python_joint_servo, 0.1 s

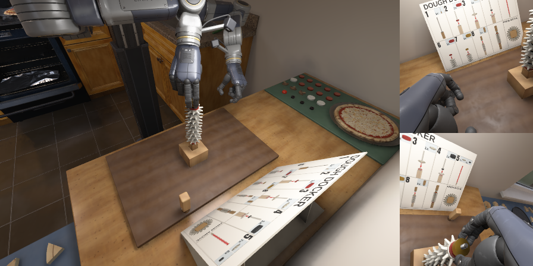R joints 4 107 -92 81 72 -103 109, 520 -8 281, 0 1 -100, 80 -60 0, 21, tips 14 28 124, 24 64 126, 6 63 125, -10 42 56, -22 42 51. L joints 79 80 -100 120 63 -45 56, 439 192 159, 0 -41 -91, -100 0 0, 30, tips 16 -16 107, 16 -78 108, 6 -44 74, -10 -40 66, -22 -39 59. Torso joints 585. Base. Camera 878 -225 584, -57 39 -72, 54 84 2
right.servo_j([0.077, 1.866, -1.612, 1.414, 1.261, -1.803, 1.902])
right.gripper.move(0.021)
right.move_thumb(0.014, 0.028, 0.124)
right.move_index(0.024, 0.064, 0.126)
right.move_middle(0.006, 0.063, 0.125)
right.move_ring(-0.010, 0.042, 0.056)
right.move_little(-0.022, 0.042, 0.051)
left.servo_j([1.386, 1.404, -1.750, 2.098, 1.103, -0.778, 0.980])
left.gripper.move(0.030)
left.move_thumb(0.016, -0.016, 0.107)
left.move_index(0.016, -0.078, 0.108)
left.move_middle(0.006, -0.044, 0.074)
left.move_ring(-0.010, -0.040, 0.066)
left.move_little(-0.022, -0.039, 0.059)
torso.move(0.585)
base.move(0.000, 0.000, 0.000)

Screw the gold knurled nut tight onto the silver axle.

right.servo_j([-0.103, 1.889, -1.754, 1.135, 1.436, -1.968, 2.220])
right.gripper.move(0.006)
right.move_thumb(0.019, 0.051, 0.116)
right.move_index(0.022, 0.050, 0.122)
right.move_middle(0.006, 0.053, 0.122)
right.move_little(-0.022, 0.042, 0.050)
left.servo_j([1.386, 1.402, -1.753, 2.096, 1.103, -0.775, 0.978])
left.move_middle(0.006, -0.044, 0.073)
left.move_ring(-0.010, -0.041, 0.065)
left.move_little(-0.021, -0.039, 0.059)
